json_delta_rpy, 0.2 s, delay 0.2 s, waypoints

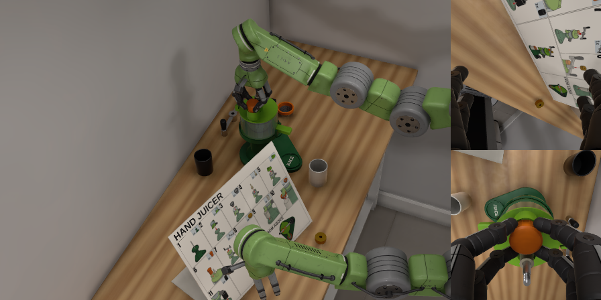R 668 -351 274, 0 0 -100, 97 -26 0, 16, tips 19 -16 146, 18 16 146, -18 16 146, -18 -16 146. L 574 157 188, 6 -36 -93, 48 -81 34, 126, tips 18 74 147, 18 -74 147, -18 -74 147, -18 74 147. Base. Camera 393 993 1572, 18 -65 -74, -98 -19 -8

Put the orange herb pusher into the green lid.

{"right": {"position": {"x": -0.7, "y": 0.1, "z": -9.1}, "rotation": {"roll": 0.7, "pitch": 0.1, "yaw": 0.3}, "grip": 0.01, "thumb": {"thumb_x": 0.0, "thumb_y": 9.8, "thumb_z": -3.8}, "index": {"index_x": 2.0, "index_y": -15.0, "index_z": -6.0}, "middle": {"middle_x": 2.0, "middle_y": -15.0, "middle_z": -6.0}, "ring": {"ring_x": 2.0, "ring_y": 15.0, "ring_z": -6.0}}, "left": {"position": {"x": 0.2, "y": 0.9, "z": -0.4}}, "base": {"forward": -0.1, "left": -0.6, "turn_left": 0.0}}
